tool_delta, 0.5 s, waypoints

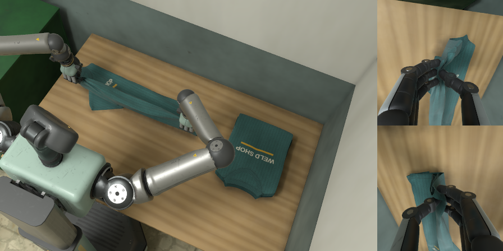R 98 1554 824, 9 98 17, -41 20 -89, 2, tips 0 -7 143, 23 3 144, 0 12 147, -23 5 145. L -429 1540 1056, 8 98 17, 42 -19 89, 1, tips 0 6 142, 23 -8 145, 0 -13 146, -23 -8 144. Base. Camera 1671, 5 88 46, 100 -6 0

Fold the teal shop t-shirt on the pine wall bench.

R501533529500500500498t500509496i500500500m500489496r500497499 L501460528498500499499t500495498i500501499m500507497r500501499 B500500500
